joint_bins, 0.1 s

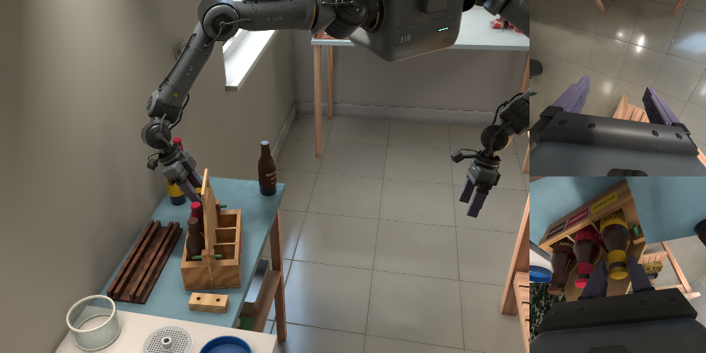R joints 40 106 -135 71 28 53 48, 22 -714 191, 31 36 -88, -76 65 0, 39. L joints 60 22 -97 98 -53 -25 -152, 378 -33 122, 6 -35 -94, -81 52 -25, 94. Torso joints 580. Camera 1255 -1038 1074, -76 33 -56, 43 90 -6

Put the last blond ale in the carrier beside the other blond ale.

122 132 135 130 127 131 127 151 128 128 128 128 128 128 128 255 128
